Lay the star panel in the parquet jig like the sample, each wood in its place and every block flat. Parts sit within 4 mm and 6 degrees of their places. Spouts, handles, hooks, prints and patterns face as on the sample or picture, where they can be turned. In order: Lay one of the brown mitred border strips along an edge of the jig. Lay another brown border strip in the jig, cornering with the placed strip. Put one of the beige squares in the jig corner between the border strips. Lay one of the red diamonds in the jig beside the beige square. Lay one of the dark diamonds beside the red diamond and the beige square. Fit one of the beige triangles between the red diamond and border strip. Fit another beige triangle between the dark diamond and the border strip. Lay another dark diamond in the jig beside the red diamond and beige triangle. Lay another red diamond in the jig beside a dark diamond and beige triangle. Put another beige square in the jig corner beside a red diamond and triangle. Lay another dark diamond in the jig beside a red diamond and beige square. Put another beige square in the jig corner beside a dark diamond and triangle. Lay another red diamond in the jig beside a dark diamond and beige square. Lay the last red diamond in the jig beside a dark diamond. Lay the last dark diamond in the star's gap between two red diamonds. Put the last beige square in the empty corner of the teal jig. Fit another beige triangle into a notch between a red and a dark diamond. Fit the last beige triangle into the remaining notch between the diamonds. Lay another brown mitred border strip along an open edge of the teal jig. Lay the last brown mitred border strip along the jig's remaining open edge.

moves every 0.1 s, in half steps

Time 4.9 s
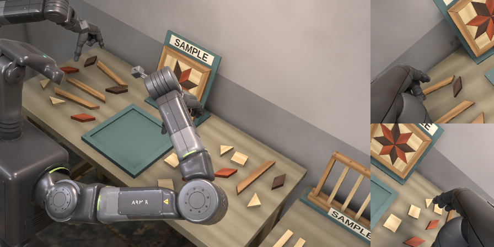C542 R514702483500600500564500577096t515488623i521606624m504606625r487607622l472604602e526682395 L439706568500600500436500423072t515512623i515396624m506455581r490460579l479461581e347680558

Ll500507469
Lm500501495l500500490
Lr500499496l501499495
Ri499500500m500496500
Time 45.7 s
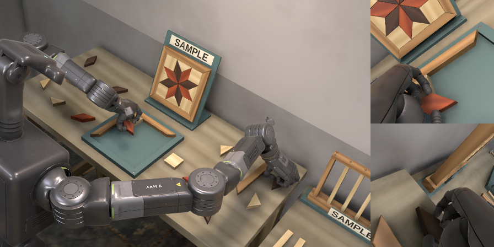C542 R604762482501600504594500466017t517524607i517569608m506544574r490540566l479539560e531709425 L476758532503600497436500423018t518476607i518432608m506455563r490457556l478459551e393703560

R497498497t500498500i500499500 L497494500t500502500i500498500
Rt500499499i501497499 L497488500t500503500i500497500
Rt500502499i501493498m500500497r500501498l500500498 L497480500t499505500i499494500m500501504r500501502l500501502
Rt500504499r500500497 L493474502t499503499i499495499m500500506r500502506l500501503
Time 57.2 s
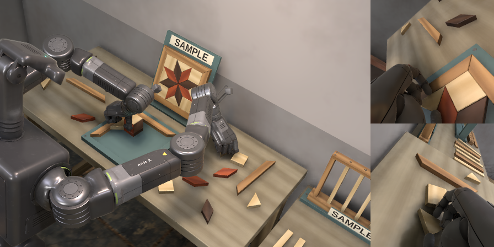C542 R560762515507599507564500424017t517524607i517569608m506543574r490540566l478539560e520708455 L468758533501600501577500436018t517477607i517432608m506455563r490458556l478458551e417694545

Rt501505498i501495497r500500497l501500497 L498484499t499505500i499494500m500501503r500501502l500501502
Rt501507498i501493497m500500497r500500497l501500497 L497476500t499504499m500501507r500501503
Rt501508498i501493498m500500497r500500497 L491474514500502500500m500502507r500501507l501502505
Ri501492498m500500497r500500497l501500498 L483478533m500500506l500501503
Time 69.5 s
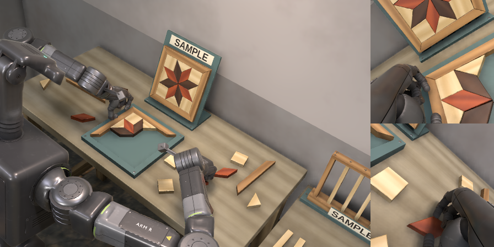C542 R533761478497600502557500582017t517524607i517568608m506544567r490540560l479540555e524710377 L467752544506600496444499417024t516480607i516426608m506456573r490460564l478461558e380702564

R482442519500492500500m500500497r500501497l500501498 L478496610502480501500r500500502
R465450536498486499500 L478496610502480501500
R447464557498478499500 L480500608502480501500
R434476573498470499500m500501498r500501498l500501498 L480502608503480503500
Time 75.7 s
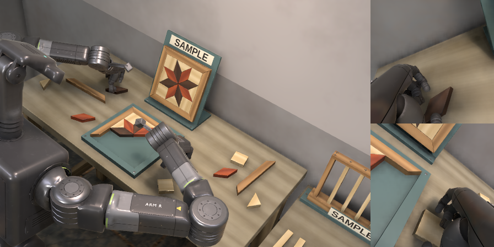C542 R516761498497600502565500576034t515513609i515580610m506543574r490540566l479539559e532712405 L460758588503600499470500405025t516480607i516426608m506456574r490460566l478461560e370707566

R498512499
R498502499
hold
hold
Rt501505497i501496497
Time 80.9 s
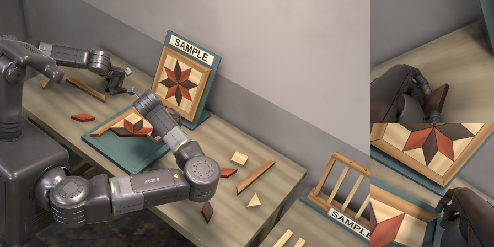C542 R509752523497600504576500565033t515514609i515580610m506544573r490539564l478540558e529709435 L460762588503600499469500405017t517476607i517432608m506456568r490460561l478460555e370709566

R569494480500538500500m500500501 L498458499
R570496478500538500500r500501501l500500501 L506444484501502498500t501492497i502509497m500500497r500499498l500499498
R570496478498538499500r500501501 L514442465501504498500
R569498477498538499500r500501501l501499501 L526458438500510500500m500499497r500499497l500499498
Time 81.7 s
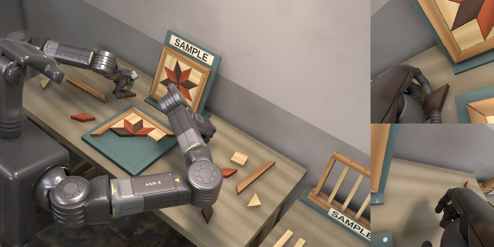C542 R537752515499600505598500518033t515514609i515580610m506544574r490540566l479539559e530709430 L470750566503600499458501409017t517476607i518432608m506455563r490458557l478458551e379705564

R569498480498538499500 L546498392500516500500
R569496480498538499500 L546498392499516502500
R569496480498538499500 L547498394502518501500
R566498480500538500500 L546498395500518500500
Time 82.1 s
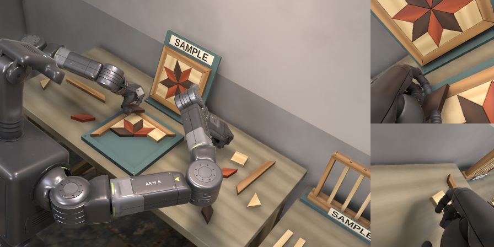C542 R551752511500600504600500492033t515514609i515580610m506544574r490540566l479539559e530709431 L480750545502600499447501415017t517476607i518432608m506455563r489457556l478459551e392705561

R566498480500540500500 L546500395500518500500
R566498480498538499500 L544502398500516500500
R566498480498538499500 L544504401500514500500
R561502483500534497500 L535510417500512500500
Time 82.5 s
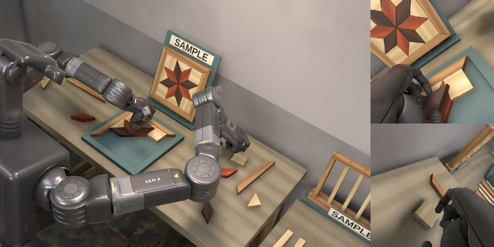C542 R564752507500600503594501466033t515514609i515580610m506544574r490540566l479539559e529709434 L489751525502600499439500421017t517476607i518432608m506455563r489457556l478459551e407706554

R551506486501530498500 L527516434500510500500
R542516488500524497500 L515514460500508500500
R532526490498518499500 L504506483
R518524494500512500500
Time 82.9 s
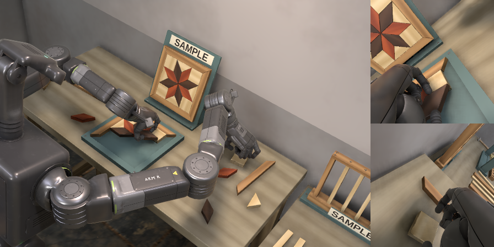C542 R573756505501600503588500452033t515514609i515580610m506544574r490540566l479539559e528710438 L492753518501600499435500424017t517476607i518432608m506455563r489457556l478459551e413708550

L497498500
hold
hold
hold
R497502500 L497500500498500499500
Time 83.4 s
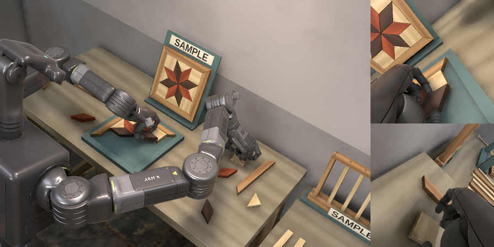C542 R573757504501600503587501451033t515514609i515580610m506544574r490540566l479539559e528711439 L492753518501600499435500424017t517476607i518432608m506455563r489457556l478459551e413708550

R497516500 L494506500495498496500
R497528500 L494512500495496493500
R497524500 L494514500
R497512500 L496514502
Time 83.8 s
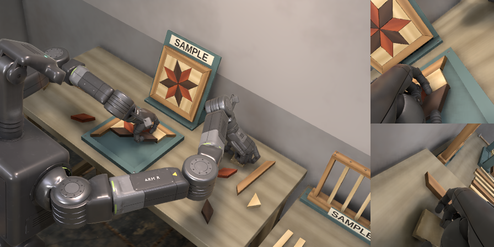C542 R573762505501600503587500451033t515514609i515580610m506544574r490540566l479539559e528713439 L491756518504600497437500423017t517476607i518432608m506455563r489457556l478459551e412710551

L497512503
L498510506
L498506506
L498502506
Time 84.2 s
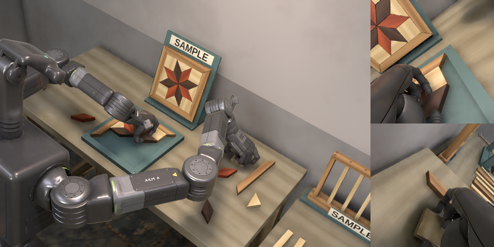C542 R573762505501600503587500451033t515514609i515580610m506544574r490540566l479539559e528713439 L491758519504600497437500422017t517476607i518432608m506455563r489457556l478459551e411711551

hold
hold
hold
Rt501504497i501496497 Lt500495498i500506497
Rt501505497i501495497 L497496500t500499500i500502500
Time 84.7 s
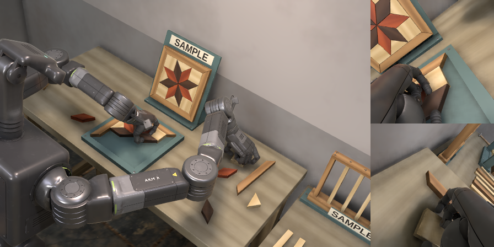C542 R573762505501600503587500451032t516515608i515579610m506544574r490540566l479539559e528713439 L491758519504600497437500423017t517476607i518432608m506455563r489457556l478459551e411711551

Rt501505498 L497494500t500501500i500499500
Rt500505500i500496500 L497492500t500502500i500498500
Rt500502499i501497499 L498488499t500503500i500497500
R497498497t500504499i501496498m500500498r500500498l500500498 L498480499t499505500i499494500m500501504r500501504l501501503
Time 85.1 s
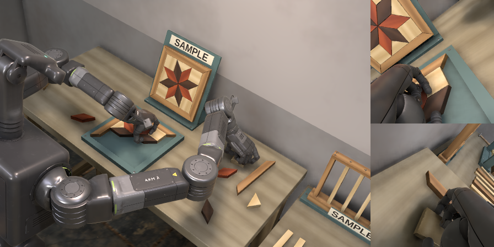C542 R573762505501600503587500451027t516518607i516576608m506544574r490540566l479539559e528713439 L491757519504600497437500422020t517478607i518430608m506455563r489457556l478459551e411711551

R497498497m500500497r500500497 L493474502t499503499i499495499m500501507l500501503
Ri500496499m500500497l500500497 L476474513m500501507l501503504
Rt500505499i500495499m500500497r500500497 L455480525500496500500m500500506r501502504l501501504
R497498500498500499500m500500497l500501498 L431486539500494500500l501501504
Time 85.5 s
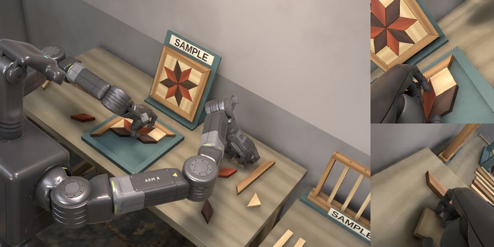C542 R573762504501600503587501451026t516519606i516576607m506544571r491540562l479539556e528713439 L488753522505600497437500422025t516481606i517425608m506457571r490459561l478461556e408709554

R497492500t500506499i501494499m500500497r500500497l500501498 L415490549500492500500m500500503r500502503l500499503
R497470500 L404494555500492500500r500500502l500500502
R492450501t500507498i501492498m500500497r499501498l500501498 L403498557499490502500
R475440502501502498500 L401498556499490502500r500499501
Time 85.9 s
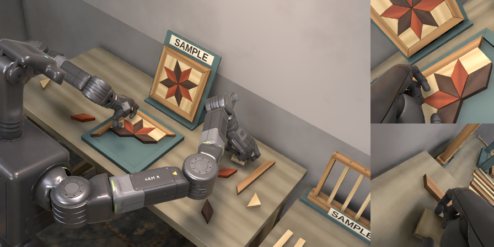C542 R573758505502600503587500451026t516519607i516576607m506544567r490541560l478540554e528711439 L471752532505600497442500419025t516481606i517425607m506457574r490460565l478461559e391710562

R452450504t500508498i501491498m500500497r500501498l500501498 L404498555500492503500r500499501
R430464509500504500500 L405498554502492501500
R416478510499504502500m500501498r500501498l500501498 L408498553502492501500
R406486513499504502500 L409498552500492500500
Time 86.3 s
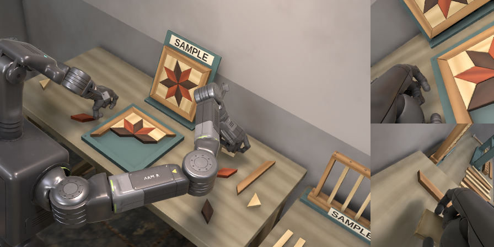C542 R561751506502600503586500449026t516519607i516576608m506544564r490542557l478542552e528708439 L452752543504600498447500415025t516481606i517425607m506457574r490460566l479461559e370712566

R406492513500504500500 L414498550500492500500
R410496511500504500500 L415498549499492502500
R414498509499504502500m500500499r500501499 L415498549500492503500
R413498510499504502500 L415498549502492501500
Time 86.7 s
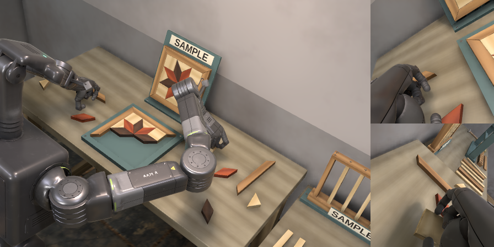C542 R543750509502600503585500447026t516519607i516576608m506545563r490542556l478542551e527707442 L435752553504600498451500413025t516481606i517425607m506457574r490460566l479461559e349713564

R406496513499504502500 L416500547502492501500
R396498512499506502500 L416498547500492500500
R390498512499506502500 L415498549500492500500
R385498513499506502500 L412498549500492500500
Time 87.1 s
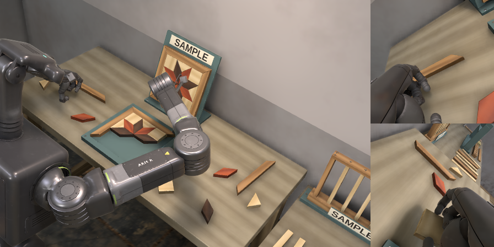C542 R524750511502600502583499444026t516519607i516576608m506545563r490543556l478542551e522698449 L419752563504600498456500410025t516481606i517425607m506457574r490460566l479461559e328712557

R385498513499506502500 L414498550502492501500
R385498513 L414498550502492501500
R388498513500504503500 L419502547499492502500
R385498513500506503500 L431504539500494500500
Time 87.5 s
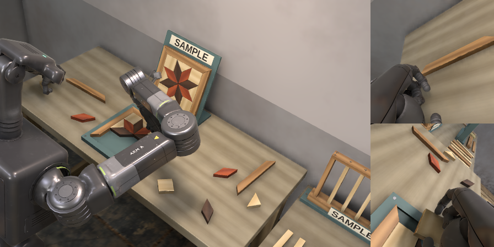C542 R501750514502600502581499441026t516519607i516576608m506545563r490543556l478542551e514692460 L402752573504600498461500408025t516481606i517425607m506457574r490460566l479461559e311711546

R385498513499506502500 L451504527500496500500
R385500513499506502500 L475500511
R388502513499506502500 L493498502
R392504514502506501500
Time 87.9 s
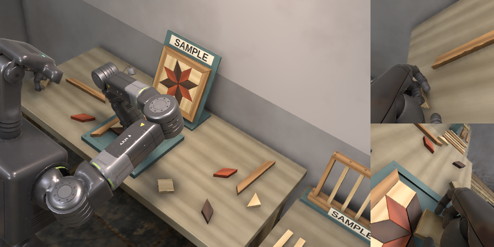C542 R478750518502600501578499438026t516519607i516576608m506545563r490543556l478542551e502689472 L395753577504600498462500407025t516481606i517425607m506457574r490460566l479461559e306710541

R402506511502504501500
R417514509
R441516505499502502500
R470512501
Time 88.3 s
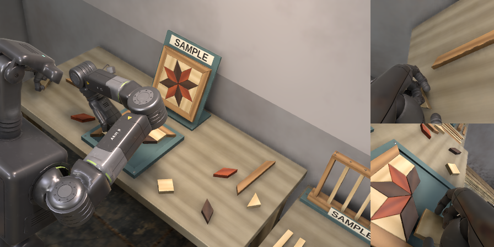C542 R461753520502600501577499436026t516519607i516576608m506545563r490543556l478542551e492691480 L395753577504600498463500407025t516481606i517425607m506457574r490460566l479461559e306710541

hold
hold
hold
hold
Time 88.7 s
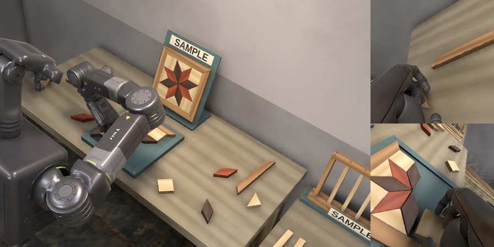C542 R460753520501600501577499436026t516519607i516576608m506545563r490543556l478542551e491691481 L395753577504600498462500407025t516481606i517425607m506457574r490460566l479461559e306710541

R500498497508500494500
R501498496520500485500
R500502494520498485500
R500508494
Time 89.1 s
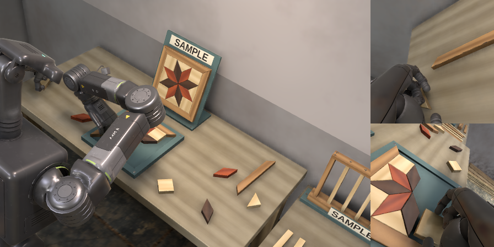C542 R460754520508599510577500436026t516519607i516576608m506545563r490543556l478542551e491690480 L395753577504600498462500407025t516481606i517425607m506457574r490460566l479461559e306710541

R500512497503500497500
R501514498
R502514501
R500512503
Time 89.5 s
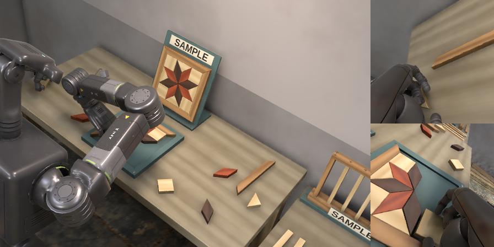C542 R461757520510599511577500436026t516519607i516576608m506545563r490543556l478542551e490691481 L395753577504600498463500407025t516481606i517425607m506457574r490460566l479461559e306710541

R499508504
R500502506
hold
R501498498
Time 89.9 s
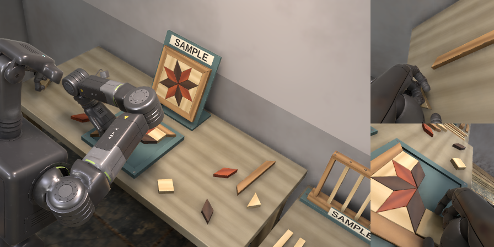C542 R461758522510599511577500436026t516519607i516576608m506545563r490543556l478542551e490692482 L395753577504600498462500407025t516481606i517425607m506457574r490460566l479461559e306710541

hold
hold
hold
Rt500505499i501494498
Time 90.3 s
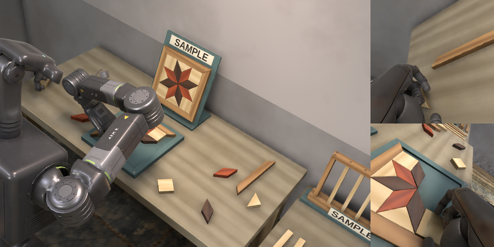C542 R461758522510599511577500436026t516519607i516576608m506545563r490543556l478542551e490692482 L395753577504600498462500407025t516481606i517425607m506457574r490460566l479461559e306710541

Rt500501500i500499500
R500494497t500499500i500501500
R500492497t499498500i500502500
R500488497t500498501i500503500
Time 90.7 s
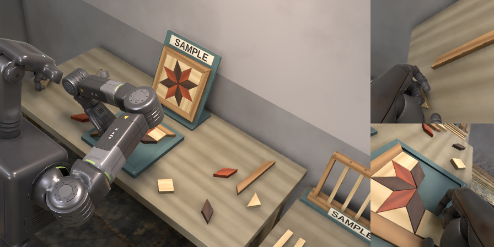C542 R461757522509599511577500436028t516518607i516577608m506545563r490543556l478542551e490692482 L395753577504600498462500407025t516481606i517425607m506457574r490460566l479461559e306710541

R501482498t500497501i500503501m500499505r500499502l500500502
R505476497t500498501m500499506r500498506l501498505
R523476491500502500500m500500506r500499504l501497505
R545480483499502502500m500500506l501498505
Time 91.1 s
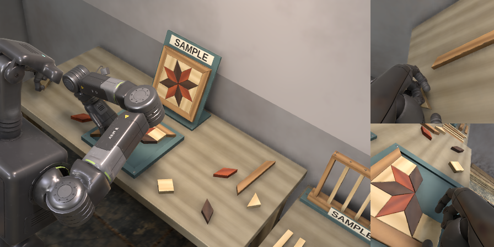C542 R462754521510599511577499436031t516515608i516579609m506544568r490541561l479540555e491690480 L395753577504600498462500407025t516481606i517425607m506457574r490460566l479461559e306710541

R569486474499504502500i500499500m500500505r500500502l500500503
R583490470499504502500m500500504l500500502
R592494468499506502500r500500502l500500502
R596496466497506503500r500500502
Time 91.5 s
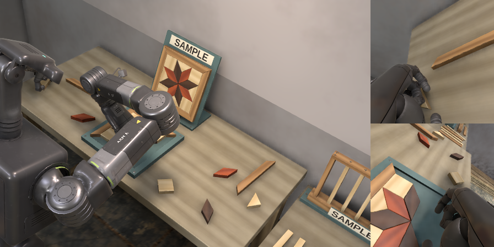C542 R477752516508599509575500434031t516515608i516579609m506544574r490541563l478539559e502688472 L395753577504600498462500407025t516481606i517425607m506457574r490460566l479461559e306710541

R600498464r500500502
R605498462499504502500r500500502
R605498462497506500500
R605496462496506502500r500499501
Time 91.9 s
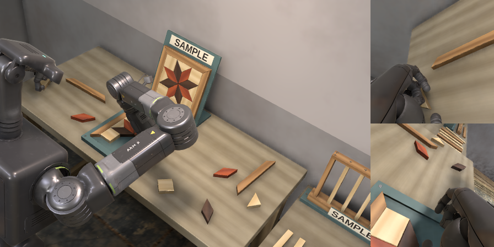C542 R497752509507599508573500431031t516515608i516579609m506544574r490541565l478539559e514688459 L395753577504600498462500407025t516481606i517425607m506457574r490460566l479461559e306710541

R606496464497506503500
R607498462499506502500r500499501
R607498462499506502500
R605498462497506500500
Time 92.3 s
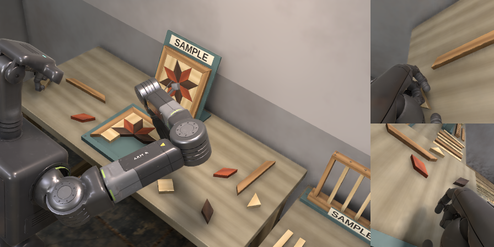C542 R518752502505600506570500428031t516515608i516579609m506544574r490540566l479539559e522689446 L395753577504600498462500407025t516481606i517425607m506457574r490460566l479461559e306710541

R606498464497506500500
R603498464499506502500
R605498462499506502500
R605502462499504502500
